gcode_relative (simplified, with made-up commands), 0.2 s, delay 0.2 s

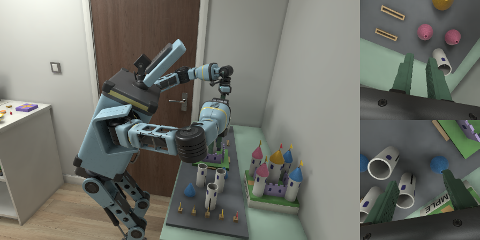R 462 -171 1047, 1 1 -100, 63 78 1, 64. L 577 285 1113, 0 0 -100, -2 100 0, 19. Base. Camera 258 -1063 1570, 4 92 -40, 100 -2 5

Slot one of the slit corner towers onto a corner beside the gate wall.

T1 G91 G1 X-6.6 Y-47.0 Z-6.4 A0.3 B-0.2 C-3.6 S60.5
